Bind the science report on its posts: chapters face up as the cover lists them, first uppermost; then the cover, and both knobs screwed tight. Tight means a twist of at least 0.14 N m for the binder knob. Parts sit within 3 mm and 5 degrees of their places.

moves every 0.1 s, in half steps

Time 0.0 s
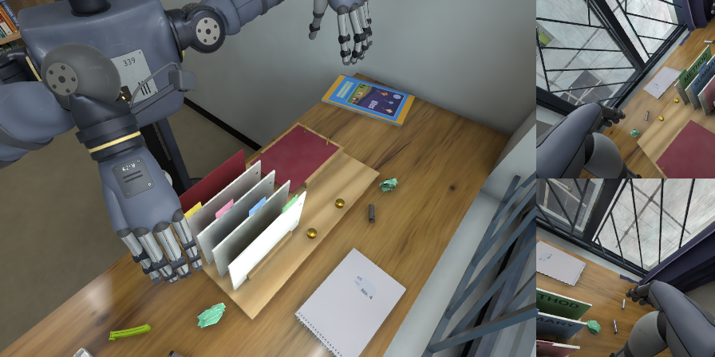C552 R465592298500600500550500414096t515488623i521606624m504606625r487607622l472604602e378572305 L530573390500600500450500586096t515512623i521394624m504394625r487393622l472396602e524564481

hold
hold
R500502500e498498500 Le502502498
Re497494497 L500502500e506502499
Re497490497 Le508502500
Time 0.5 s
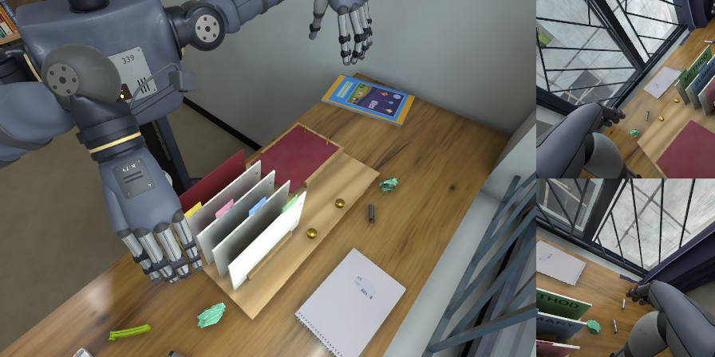C552 R465592298500600500550500414096t515488623i521606624m504606625r487607622l472604602e377571304 L530572390500600500449500586096t515512623i521394624m504394625r487393622l472396602e525564481

Re495486497 Le511504498
Re495484497 Le511508494
Re493482496 Le511508494
Re493484496 Le510510492
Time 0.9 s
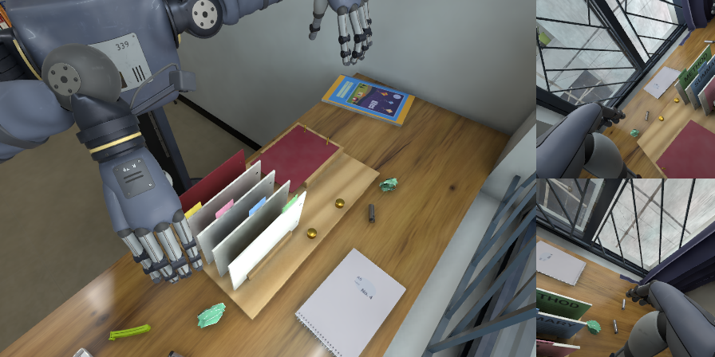C552 R465592298500600500550500414096t515488623i521606624m504606625r487607622l472604602e376568304 L530573390500600500450500586096t515512623i521394624m504394625r487393622l472396602e527565480

Re495482497 Le508512490
Re494484499 Le508512490
Re496484499 L500498500e506510491
R500500500e496488499 Le502508490
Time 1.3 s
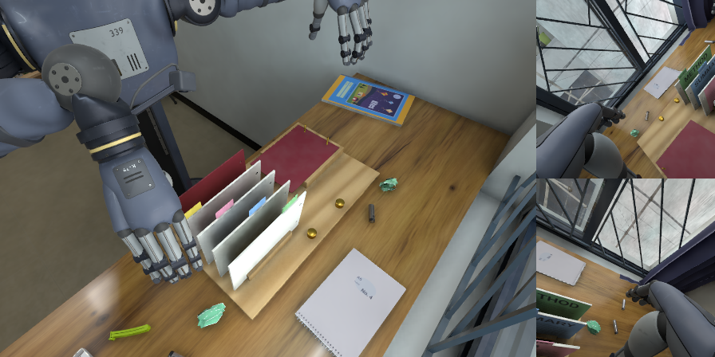C552 R465592298500600500550500414096t515488623i521606624m504606625r487607622l472604602e375564303 L530573390500600500450500586096t515512623i521394624m504394625r487393622l472396602e529568478

R500498500e498490500
Re498492500 Le500502498
hold
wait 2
R498498500
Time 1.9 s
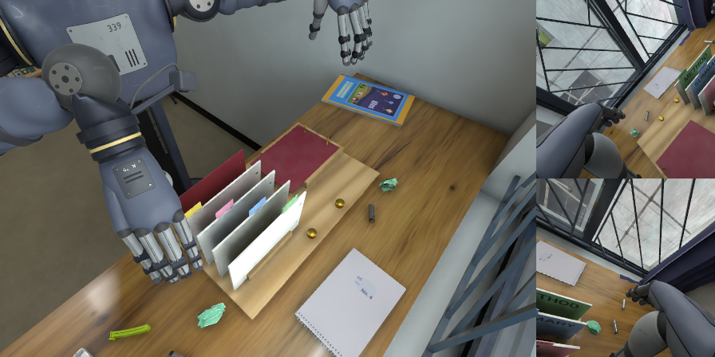C552 R465592298500600500550500414096t515488623i521606624m504606625r487607622l472604602e375563303 L530573390500600500450500586096t515512623i521394624m504394625r487393622l472396602e529569478

R496498499 L498498498 B500500501
R496498499 B500500503
R496500499 L499498496 B500500505
R494500499500502500500 L497500495500502500500 B500500507
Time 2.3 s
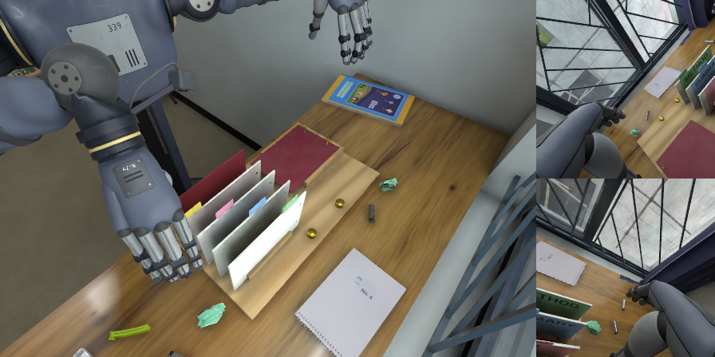C552 R465592298500600500551500414096t515488623i521606624m504606625r487607622l472604602e375563303 L530572391500600500449500586096t515512623i521394624m504394625r487393622l472396602e529567479

R491500496 L497500493 B500500509
R489498495500502500500 L496500489500502500500 B500500510
R485498493500504500500 L495500485500504500500 B500500511
R481500492500504500500 L494500482500504500500 B500500513
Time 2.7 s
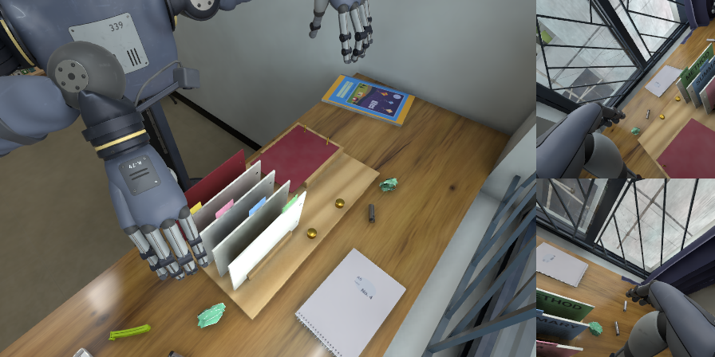C552 R467592299500600500551500414096t515488623i521606624m504606625r487607622l472604602e377563302 L530573392500600500448500586096t515512623i521394624m504394625r487393622l472396602e527562483

R478500489500504500500 L492498480500504500500 B500500515
R476500489500506500500 L493498478500504500500 B500500516
R474500488500506500500 L491498476498506500500 B500500517
R470500487500506500500 L490500471498506500500 B500500519
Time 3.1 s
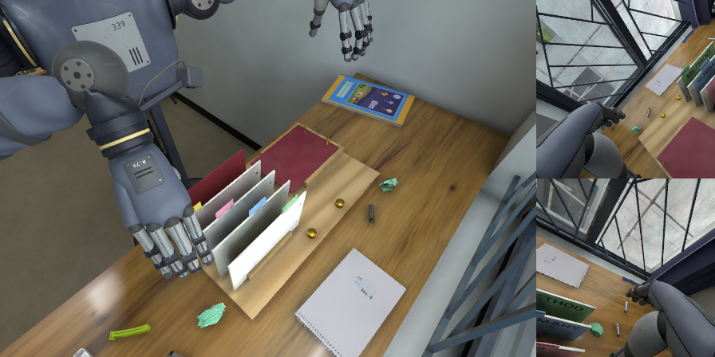C552 R468592299500600500552500415096t515488623i521606624m504606625r487607622l472604602e378563300 L531572393500600500447500585096t515512623i521394624m504394625r487393622l472396602e522551490

R469500485500506500500 L490500469500508500500 B500500520
R467500484500508500500 L489500467500508500500 B500500521
R463500484500508500500 L488498462498508500500 B500500521
R461498481500508500500 L488498461498508500500 B500500522
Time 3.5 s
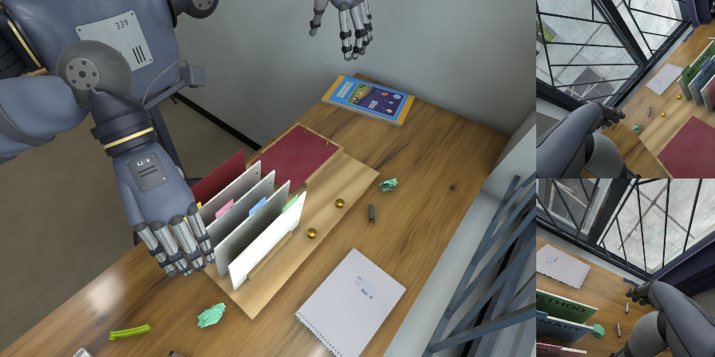C552 R469592300500600500553500415096t515488623i521606624m504606625r487607622l472604602e380563297 L531573394500600500447500585096t515512623i521394624m504394625r487393622l472396602e517539494

R459498481500508500500 L488500461500508502500 B500500523
R459500481500510500500 L486500460500508500500 B500500524
R459500481500510502500 L486500460500510500500 B500500524
R457500480502510502500 L487498458498510500500 B500500525
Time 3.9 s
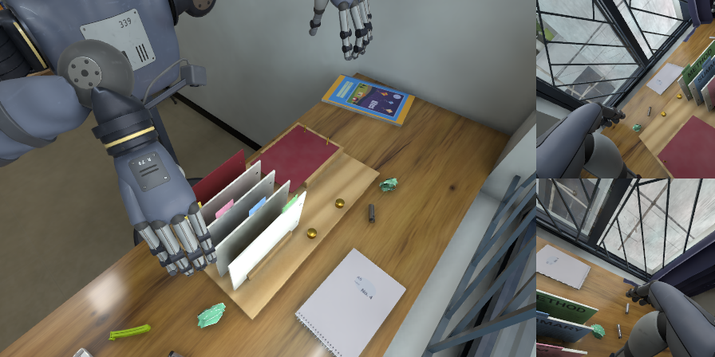C552 R469592300500600500553499415096t515488623i521606624m504606625r487607622l472604602e381563295 L531573395500600501447499585096t515512623i521394624m504394625r487393622l472396602e512529496

R456500478502510500500 L485500456498510500500 B500500525
R454500478500510500500 L485500456500510500500 B500500525
R454500478500510500500 L486498454500510500500 B500500524
R454500478500510500500 L486500454498510500500 B500500524
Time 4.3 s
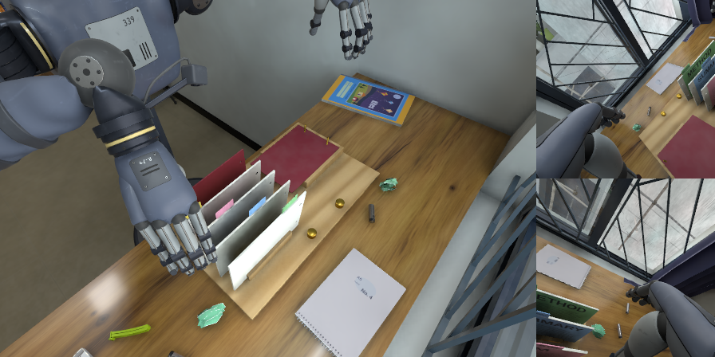C552 R469592300500600500553500415096t515488623i521606624m504606625r487607622l472604602e383564292 L531572395500600501447500585096t515512623i521394624m504394625r487393622l472396602e508522495

R454500478500510500500 L486500454498510500500 B500500524
R455500480500508500500 L487500456500508502500 B500500524
R455500480500508500500 L487500458500508502500 B500500523
R456500478500510502500 L485500458500510500500 B500500523
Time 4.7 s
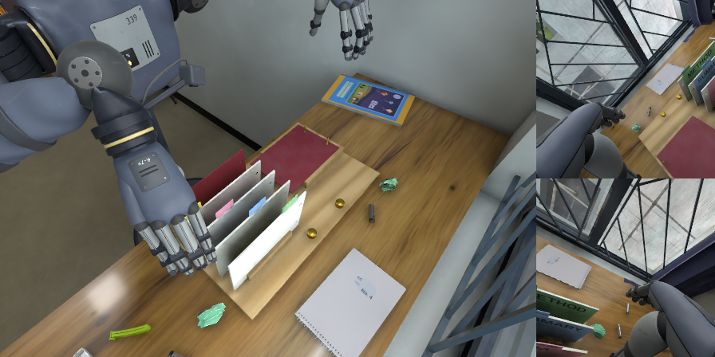C552 R469592300501600500553500415096t515488623i521606624m504606625r487607622l472604602e383564290 L531573395500600500447499585096t515512623i521394624m504394625r487393622l472396602e505517494

R458498478500510502500 L485500458500510500500 B500500522
R459498481500510500500 L487498458498510500500 B500500521
R459500481500508500500 L488500461498508500500 B500500519
R461500481500508500500 L488500462500508500500 B500500518
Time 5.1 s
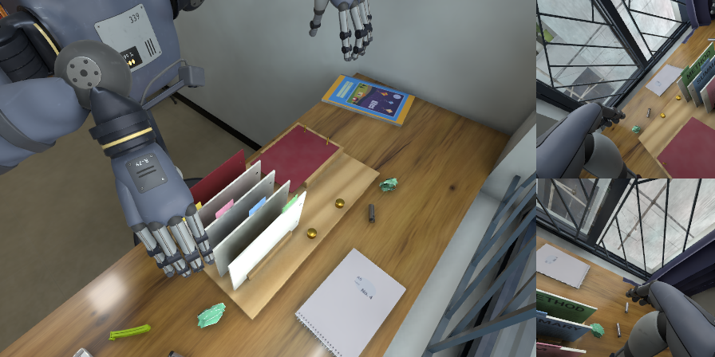C552 R468592299500600500553500415096t515488623i521606624m504606625r487607622l472604602e383564289 L531573394500600500447500585096t515512623i521394624m504394625r487393622l472396602e502514493

R463500482500508500500 L488498462500508500500 B500500517
R465500484500508500500 L489500467500508500500 B500500516
R468500487500508500500 L490500469500506500500 B500500515
R470500487500506500500 L490500471498506500500 B500500513
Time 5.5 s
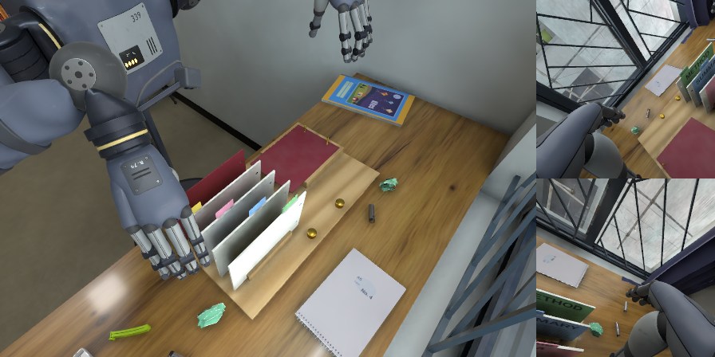C552 R467592299500600500552500414096t515488623i521606624m504606625r487607622l472604602e382564288 L530572393500600501448499585096t515512623i521394624m504394625r487393622l472396602e501512491

R472500488500506500500 L491500474498506500500 B500500512
R474500488500506500500 L493500476500506500500 B500500510
R478500489 L493498478500504500500 B500500508
R481500492500504502500 L494500482500504500500 B500500506
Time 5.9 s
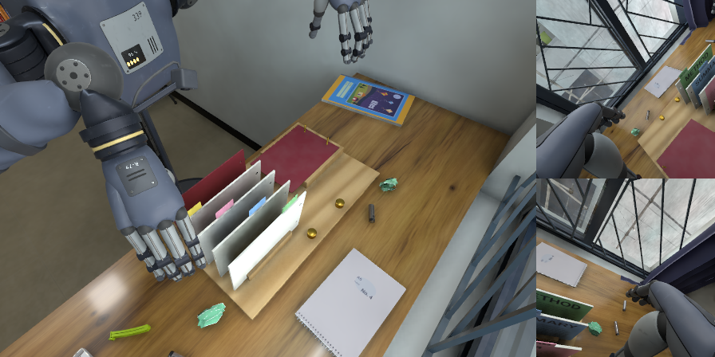C552 R466592298501600500551499414096t515488623i521606624m504606625r487607622l472604602e381565288 L530572391500600500449500586096t515512623i521394624m504394625r487393622l472396602e500511489

R485500493 L495500485500504500500 B500500505
R489500495500502500500 L496500489
R491500496500502500500 L496500491500502500500
R491498496 L495500493
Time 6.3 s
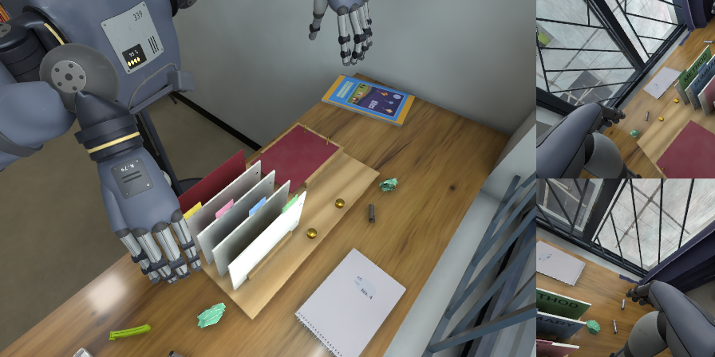C552 R464592297500600500550500413096t515488623i521606624m504606625r487607622l472604602e380564288 L530573390500600500450500587096t515512623i521394624m504394625r487393622l472396602e500511488

R493498496500502500500 L497500495
L498500498
hold
hold
hold
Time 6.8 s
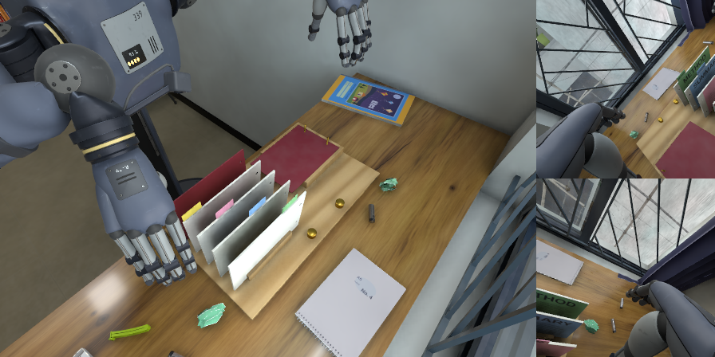C552 R463592297500600500549500413096t515488623i521606624m504606625r487607622l472604602e379564288 L529573389500600500450500587096t515512623i521394624m504394625r487393622l472396602e500511487

Le517520506
Le532542511
Le536552512
Le535554508
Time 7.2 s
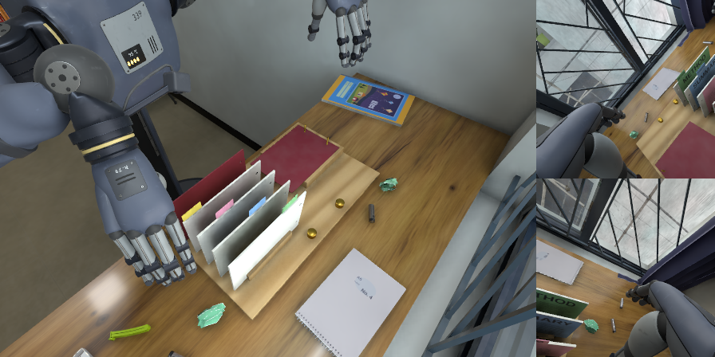C552 R463592297500600500549500413096t515488623i521606624m504606625r487607622l472604602e379564288 L529573389500600500450500587096t515512623i521394624m504394625r487393622l472396602e505518489

L500500500e534554505
Le532554503
Le529552500
Le527552498
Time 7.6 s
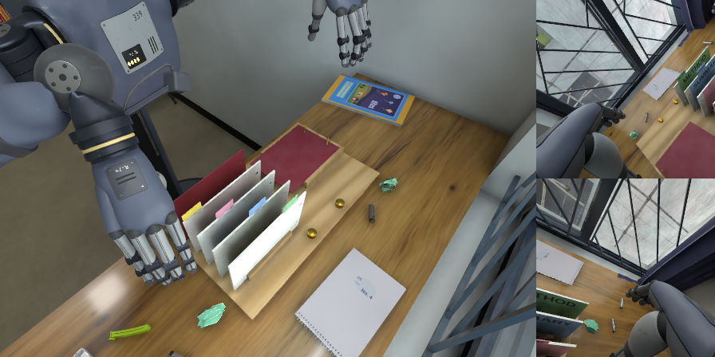C552 R463592297500600500549500413096t515488623i521606624m504606625r487607622l472604602e379564288 L529572389500600500450500587096t515512623i521394624m504394625r487393622l472396602e512529490

Le526554493
Le524554493
Le519546490
hold
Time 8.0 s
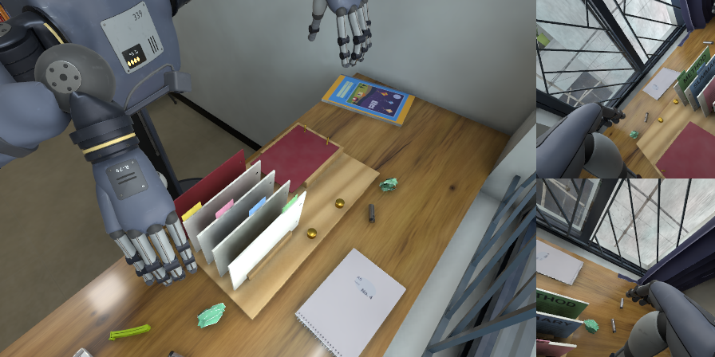C552 R463592297500600500549500413096t515488623i521606624m504606625r487607622l472604602e379564288 L529573389500600500450500587096t515512623i521394624m504394625r487393622l472396602e517540489

hold
hold
hold
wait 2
L502500502
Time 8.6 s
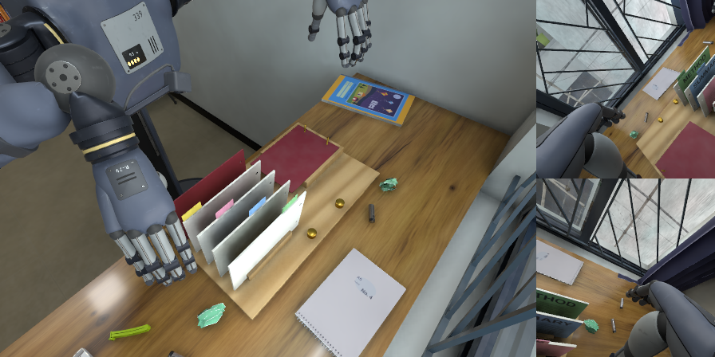C552 R463592297500600500549500413096t515488623i521606624m504606625r487607622l472604602e379564288 L529573389500600500450500587096t515512623i521394624m504394625r487393622l472396602e517541489

L504500509
L509500514502498498500
L512500521502496498500e492490517
L516500528502496498500e489486524
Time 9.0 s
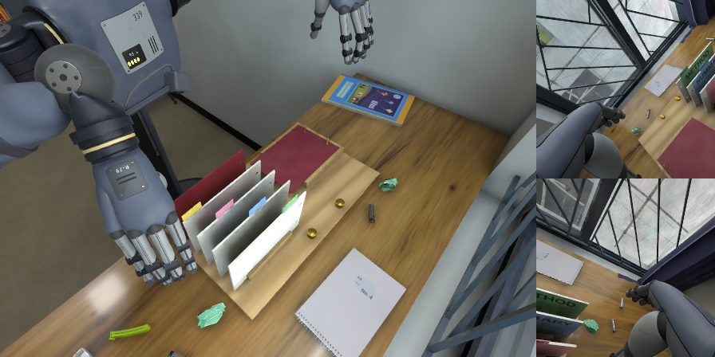C552 R463592297500600500549500413096t515488623i521606624m504606625r487607622l472604602e379564288 L531573392501600501449499586096t515512623i521394624m504394625r487393622l472396602e516540491

L519500535502496498500e485484530
L522500540502494500500e482482533
L525500546502492500500e479482538
L525500553502492500500e476484544
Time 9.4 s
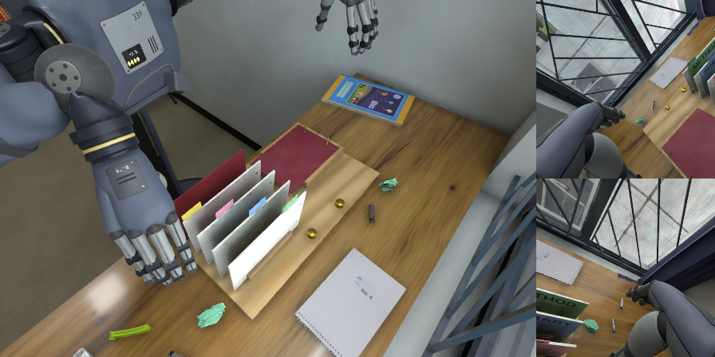C552 R463592297500600500549500413096t515488623i521606624m504606625r487607622l472604602e379564288 L536573402501600503445498583096t515512623i521394624m504394625r487393622l472396602e512536498

L526502559502492502500e473486549
L525502565499490504500e468488552
L524504569497490505500e465494556
L522506568494490507500e465500558
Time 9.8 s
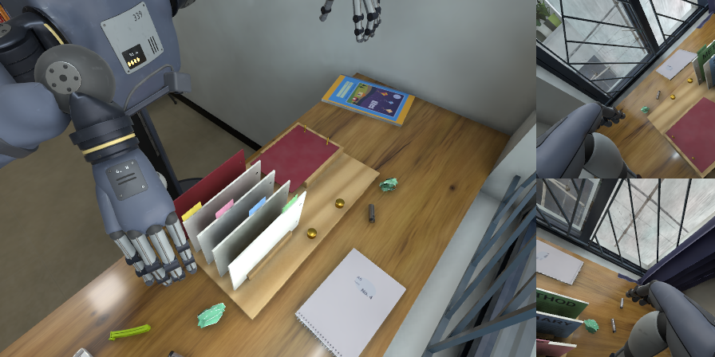C552 R463592297500600500549500413096t515488623i521606624m504606625r487607622l472604602e379564288 L540574416497600501439497579096t515512623i521394624m504394625r487393622l472396602e505534509

L519510570492488508500e463506557
L516512569490488510500e463514557
L511516564487490512500e463522557
L504520558484492515500e464528553
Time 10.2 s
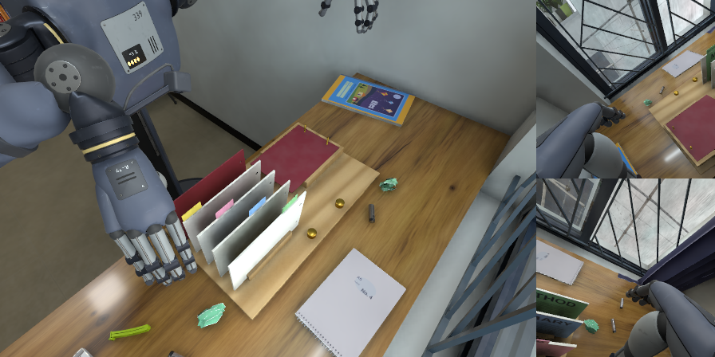C552 R463592297500600500549500413096t515488623i521606624m504606625r487607622l472604602e379564288 L542577429490599492433499574096t515512623i521394624m504394625r487393622l472396602e497537522

L499524551480494516500e466538550
L493526539478494516500e469544546
L488530528476496517500e473550541
L484532515473498519500e478558534
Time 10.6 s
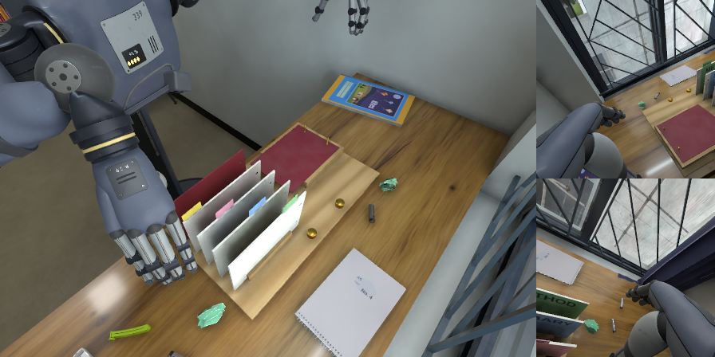C552 R463592297500600500549500413096t515488623i521606624m504606625r487607622l472604602e379564288 L540582436479594473430505572096t515512623i521394624m504394625r487393622l472396602e490547532

L487532503469498520500e484562525
L497532493467494521500e492572517
L511536486464488525500
L524542475463482531500e510602494
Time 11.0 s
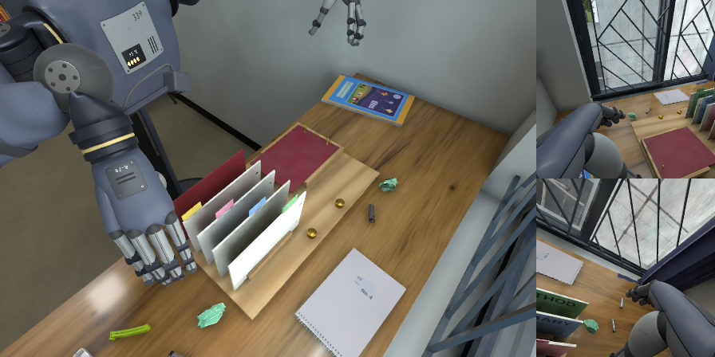C552 R463592297500600500549500413096t515488623i521606624m504606625r487607622l472604602e379564288 L540589433467579448425511565096t515512623i521394624m504394625r487393622l472396602e488564536

L531548460464480535500e517602479
L528546439466484533500e527598463
L517546422468490534500e529592453
L506540407472494533500e533580442
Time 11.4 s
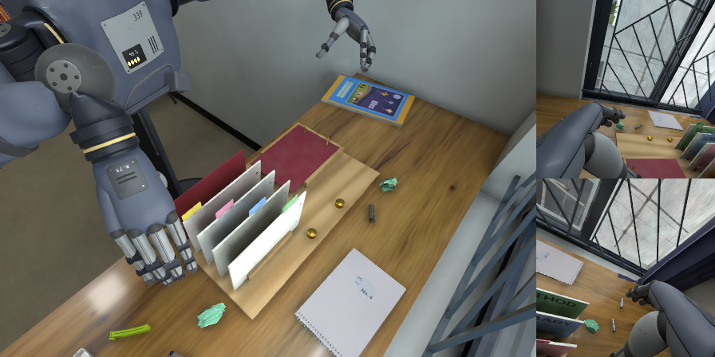C552 R463592297500600499549500413096t515488623i521606624m504606625r487607622l472604602e379564288 L545598419457553427416507554096t515512623i521394624m504394625r487393622l472396602e493585529

L496534399477498530500e535568436
L485526392480502526500e536556430
L477520390485504523500e537544426
L469514391487506520500e535534426
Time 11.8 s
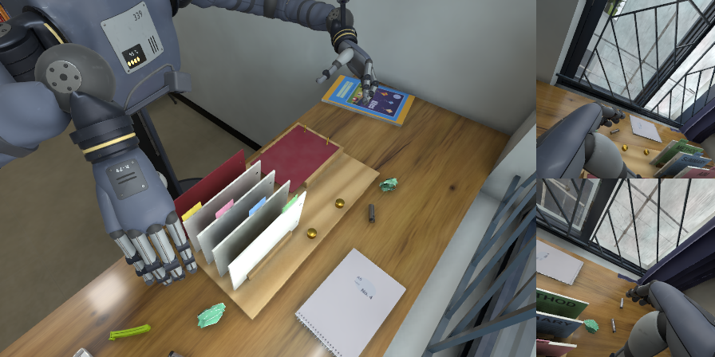C552 R463592297500600499549500413096t515488623i521606624m504606625r487607622l472604602e379564288 L542602395447533422417499556096t515512623i521394624m504394625r487393622l472396602e501598514

L464508394490508516500e533524425
L460504401493510513500e530514429
L460502411496510509500e527508434
L460500422498508508500e523504442
